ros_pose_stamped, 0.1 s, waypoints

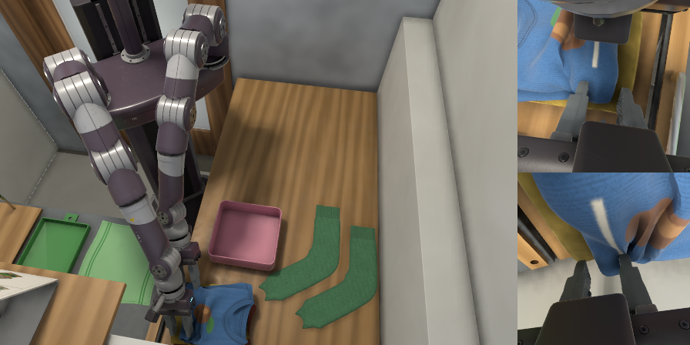R 653 -237 876, 50 -20 -84, 58 79 16, 35. L 548 -164 874, 62 -18 -76, -58 -76 -29, 35. Base. Camera 952 -160 1957, -48 28 -83, 51 86 -1
right_pose: {position: {x: 0.6528, y: -0.2366, z: 0.8760}, orientation: {x: 0.320, y: 0.905, z: -0.009, w: 0.281}}
right_gripper: {position: 0.0355}
left_pose: {position: {x: 0.5477, y: -0.1636, z: 0.8738}, orientation: {x: -0.873, y: 0.344, z: -0.345, w: 0.031}}
left_gripper: {position: 0.0353}
base: {forward: 0.0000, left: 0.0000, turn_left: 0.000}

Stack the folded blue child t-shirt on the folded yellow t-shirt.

right_pose: {position: {x: 0.6472, y: -0.2441, z: 0.8747}, orientation: {x: 0.321, y: 0.905, z: -0.008, w: 0.280}}
left_pose: {position: {x: 0.5422, y: -0.1712, z: 0.8731}, orientation: {x: -0.872, y: 0.345, z: -0.345, w: 0.033}}
